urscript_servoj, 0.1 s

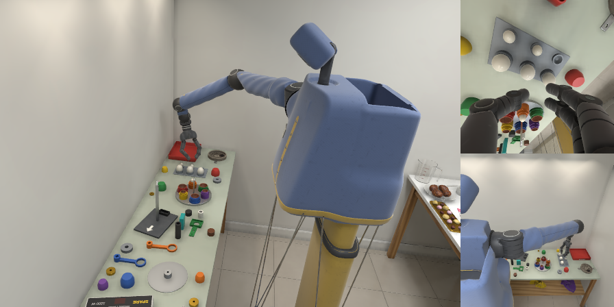R joints 80 65 -117 57 -74 31 -115, 591 -789 911, -25 29 -92, -94 -31 16, 29, tips 0 -27 176, 15 25 178, -15 25 178. Torso joints 922. Base. Camera 406 1218 1979, -3 -89 -46, -100 -1 8
servoj([1.4024, 1.1315, -2.0478, 0.9997, -1.2917, 0.5323, -2.0108])
rq_move(206)
set_thumb([0.000, -0.027, 0.176])
set_index([0.015, 0.025, 0.178])
set_middle([-0.015, 0.025, 0.178])
set_torso([0.922])
set_base([0.000, 0.000, 0.0000])

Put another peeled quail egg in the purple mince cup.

servoj([1.3509, 1.0589, -2.0882, 0.8219, -1.2826, 0.6074, -2.1192])
set_base([0.000, 0.000, -0.0001])
